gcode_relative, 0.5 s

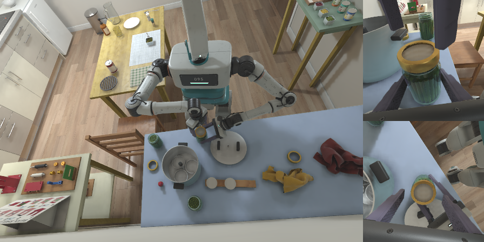R 332 0 171, 0 0 -100, -85 53 0, 94. L 334 -2 53, 27 -83 -49, -95 -31 0, 77. Base. Camera 784 147 1161, -44 -23 -87, -15 97 -19

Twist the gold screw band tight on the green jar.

T1 G91 G1 X-0.2 Y0.0 Z-22.9
T2 G91 G1 X0.0 Y0.0 Z0.0 A0.0 B0.0 C0.0 S67.3
